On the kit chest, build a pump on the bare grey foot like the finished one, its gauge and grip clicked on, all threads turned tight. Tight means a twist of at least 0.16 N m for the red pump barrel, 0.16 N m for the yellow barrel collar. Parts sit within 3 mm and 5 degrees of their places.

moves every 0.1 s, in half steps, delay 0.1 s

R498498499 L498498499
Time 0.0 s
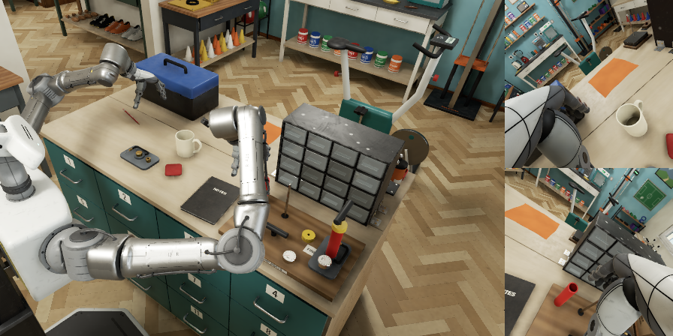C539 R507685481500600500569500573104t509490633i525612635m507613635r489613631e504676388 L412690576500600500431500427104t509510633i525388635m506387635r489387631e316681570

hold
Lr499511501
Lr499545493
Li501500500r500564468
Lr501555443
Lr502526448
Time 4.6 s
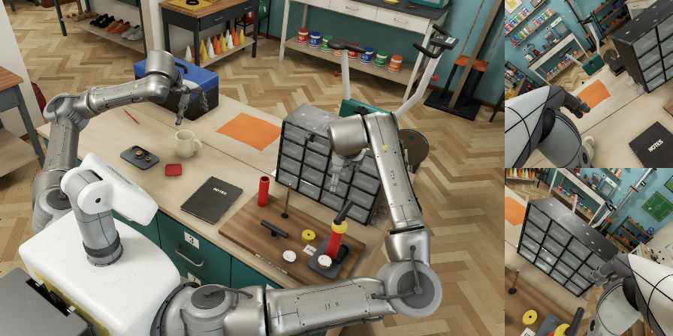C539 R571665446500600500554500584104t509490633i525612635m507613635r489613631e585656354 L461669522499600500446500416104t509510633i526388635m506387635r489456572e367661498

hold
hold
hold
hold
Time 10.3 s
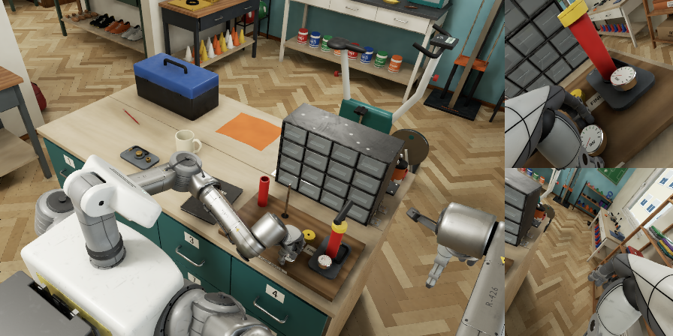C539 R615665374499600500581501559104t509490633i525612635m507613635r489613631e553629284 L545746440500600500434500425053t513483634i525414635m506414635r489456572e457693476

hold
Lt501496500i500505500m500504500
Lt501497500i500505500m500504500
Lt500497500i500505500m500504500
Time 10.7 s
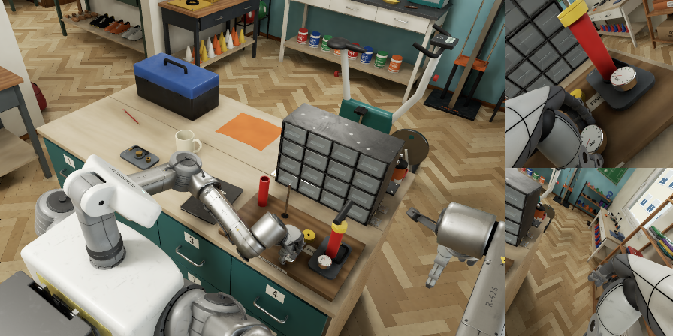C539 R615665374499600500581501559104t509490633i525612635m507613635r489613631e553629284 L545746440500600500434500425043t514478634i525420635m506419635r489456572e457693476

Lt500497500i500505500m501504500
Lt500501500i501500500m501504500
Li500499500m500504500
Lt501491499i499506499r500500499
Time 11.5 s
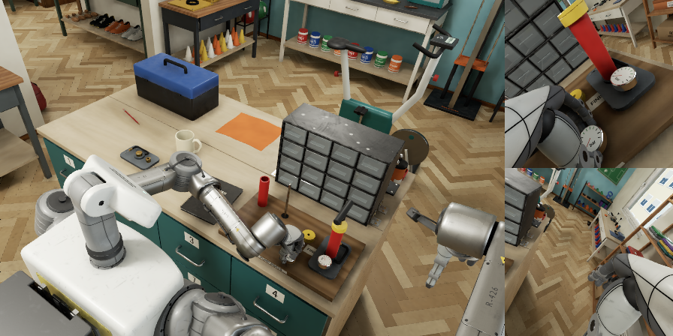C539 R615665374499600500581501559104t509490633i525612635m507613635r489613631e553629284 L545746440500600500434500425035t514474634i526423636m506423635r489456569e457693476

Lt503466488r500500497
Lt503466488r500500497
Lt503465488r500499497
L496496500t503465488r500499497
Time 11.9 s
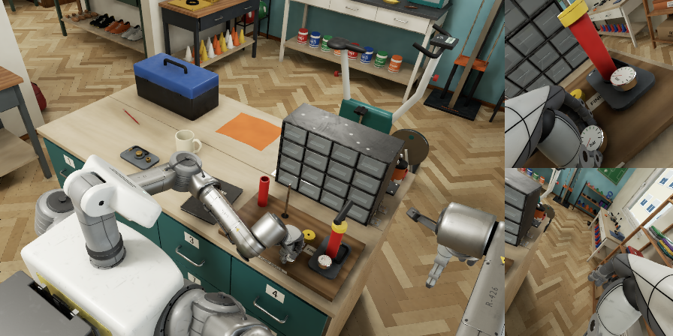C539 R615665374499600500581501559104t509490633i525612635m507613635r489613631e553629284 L545746440500600500434500425035t514475634i526424635m507423635r489456565e457693476

L496482500t503465488r500499497
L496462500t503465488r500499497
L487438507t503465488
L475424518t503465488r500499498e486454522
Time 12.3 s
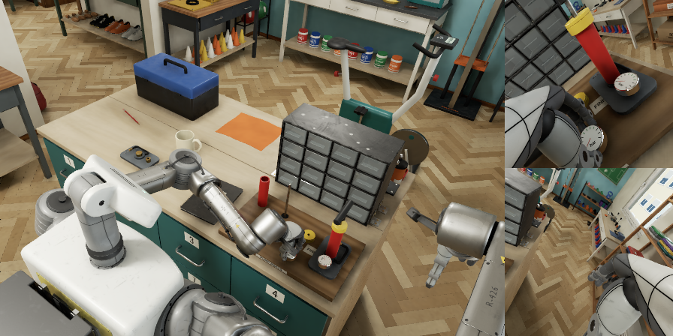C539 R615665374499600500581501559104t509490633i525612635m507613635r489613631e553629284 L544739441500600500434500425035t514475634i526424635m507423635r489455561e456689478

L453432538t504461485i497522494m499519493r500499499e461456540
L433448557t505457482i497524493m499521492
L422462565t506453478i496526491m499523490
L419470568t505453478
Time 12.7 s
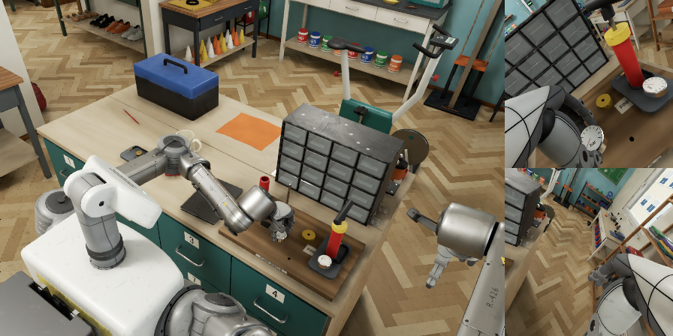C539 R615665375499600500581501559104t509490633i525612635m507613635r489613631e553629284 L531727452501600500433501425035t514474634i527424636m506424635r489454560e443682488

L419472568t505453479e411482548
L420472566t505453479i497527491e410478543
L420472566t505453479e409482535
L421474569t505453479e402484532
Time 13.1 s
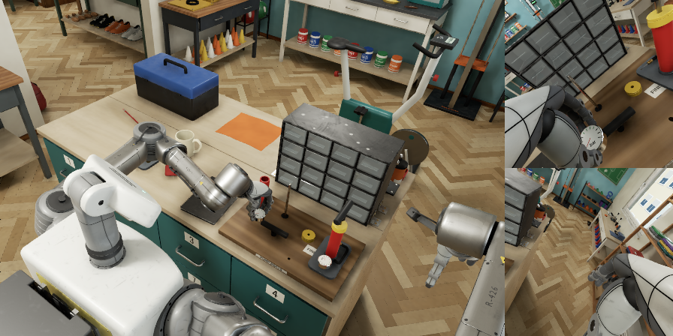C539 R615665374499600500581501559104t509490633i525612635m507613635r489613631e553629284 L514721466501600500433501425034t514474634i527424636m506424635r489454560e423679498

L419474568t505453479e403482525
L419476568t505453479e399482519
L419476568t505453479e396484513
L419480568t505453479e394480507
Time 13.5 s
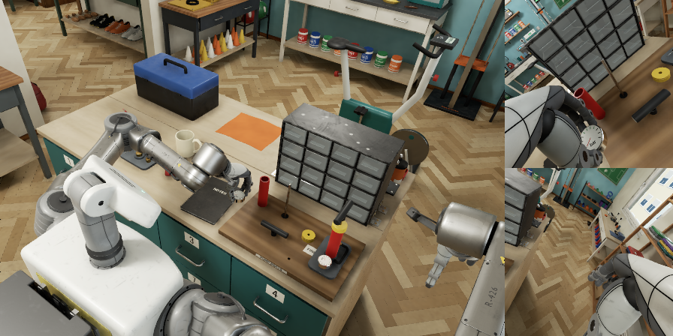C539 R615665375499600500581501559104t509490633i525612635m507613635r489613631e553629284 L497716482501600500433500425034t514474634i527424636m507424635r489454560e399675503

L419486568t505453479
L419488568t505453479
L416492569t505453479
L416494569t505453479
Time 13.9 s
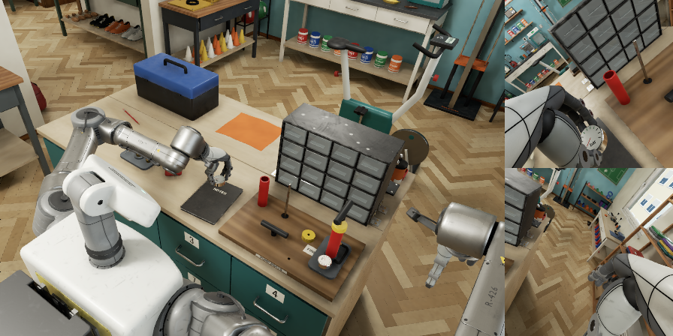C539 R615665374499600500581501559104t509490633i525612635m507613635r489613631e553629284 L480713497500600500433500425034t514474634i527424636m507424635r489454560e375672501

L418498570t505453479
L418502570t505453479
L419506568t505453479e416480467
L419508568502500501500t505453479m499523491
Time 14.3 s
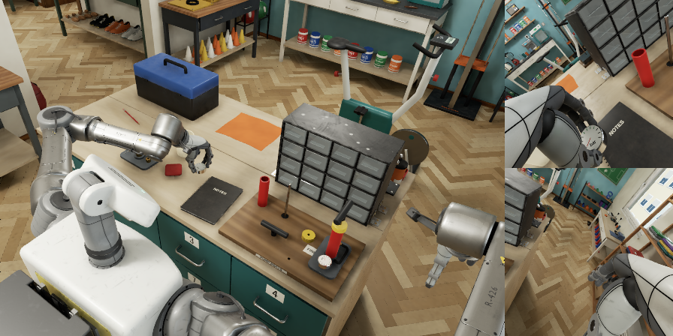C539 R615665375499600500581501559104t509490633i525612635m507613635r489613631e553629284 L462714512500600500433500425034t514474634i527424636m507424635r489454560e355668495

L419510568t505453479
L419514568t505453478
L419518568500500500500t505453478
L419522568t505453478
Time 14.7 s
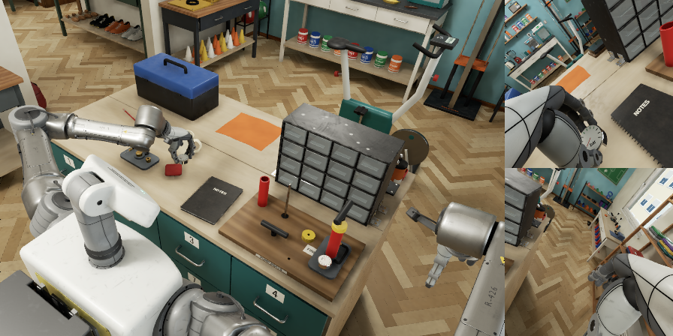C539 R615665375499600500581500559104t509490633i525612635m507613635r489613631e553629284 L447717525500600500433500426034t514474634i527424636m506424635r489454560e343666488

L420524566t505453478
L421526564t505453478
L421526564t505453478i495527490
L420526566t505453478e482490483
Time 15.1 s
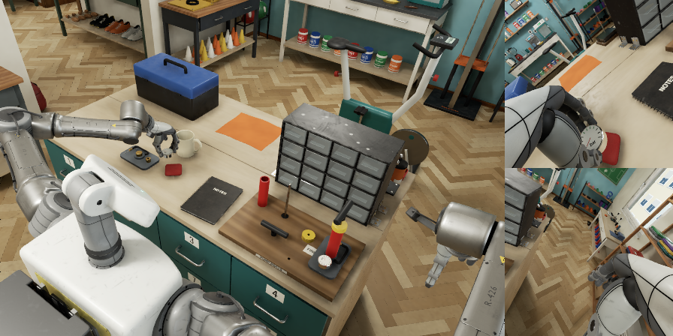C539 R614665375499600500581500559104t509490633i525612635m507613635r489613631e553629285 L429723540500600500433500426034t515474634i527424636m506423635r489454560e334664482

L421526567t505453478
L422524565t505453478
L424524562t505453478
L432520557t505453478
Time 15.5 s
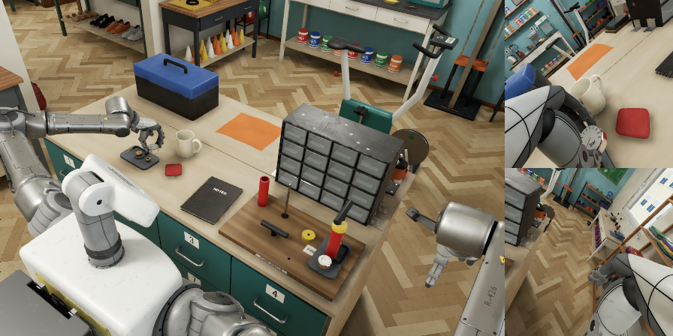C539 R614665375499600500581500559104t509490633i525612635m507613635r489613631e553629285 L410729557500600500433500426034t515474634i525424636m506424635r489454560e330662478

L448516543t505453478
L464510529t505453478
L482502513t504453478
Lt504453478
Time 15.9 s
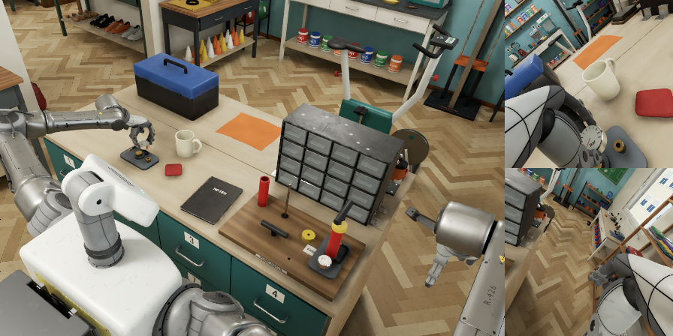C539 R614665375499600500581500559104t509490633i525612635m507613635r489613631e553629284 L402732564500600500433500426034t515474634i525424636m506424635r489454560e330664478

Lt504453479
Lt504453479
Lt504453479
Lt504453478
L501498498t504453479
L502498496t504453479
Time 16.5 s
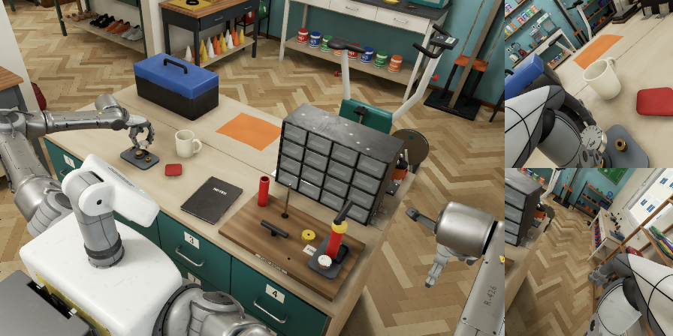C539 R614665375499600500581500559104t509490633i525612635m507613635r489613631e553629285 L402732564500600500433500426035t514474634i525424636m506424635r489454560e330664478

L502498496500502500500t504453479
Lt504453479
Lt503453479
Lt503453479
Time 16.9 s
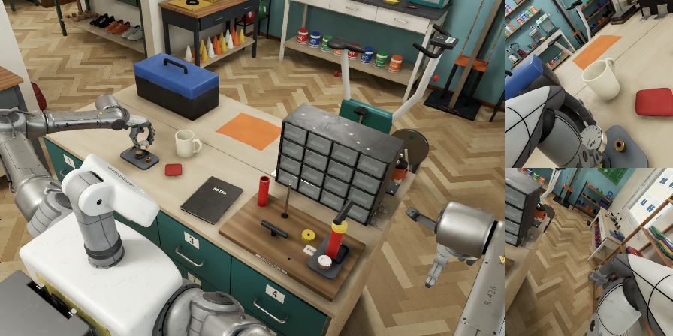C539 R614665375499600500581500559104t509490633i525612635m507613635r489613631e553629285 L403732564500600500433500426035t514474634i525424636m506424635r489454560e330664479

L503506495t503453479
L508518484t503453479
L515526476500502500500t503453479
L516528474t503453479
L512526481t503453479
